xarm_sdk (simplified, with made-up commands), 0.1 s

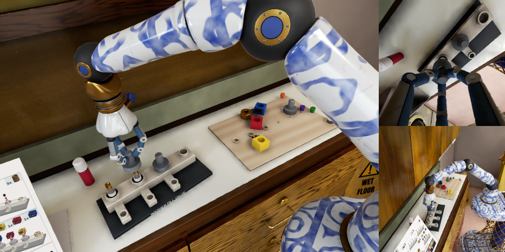R 618 144 147, 1 0 -100, -100 8 -1, 16, tips 0 -15 146, 14 9 146, -14 8 146. Base. Camera 198 358 562, 53 -58 -62, -78 -61 -9
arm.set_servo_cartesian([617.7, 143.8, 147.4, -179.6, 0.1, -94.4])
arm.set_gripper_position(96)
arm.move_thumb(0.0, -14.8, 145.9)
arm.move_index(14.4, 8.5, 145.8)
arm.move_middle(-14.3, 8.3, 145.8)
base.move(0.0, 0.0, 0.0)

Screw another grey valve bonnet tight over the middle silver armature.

arm.set_servo_cartesian([617.3, 143.1, 145.2, -179.6, 0.2, -94.5])
arm.set_gripper_position(9)
arm.move_thumb(0.0, -5.0, 140.8)
arm.move_index(1.4, 1.0, 138.7)
arm.move_middle(-1.4, 0.8, 138.9)
base.move(-0.1, 0.1, 0.0)
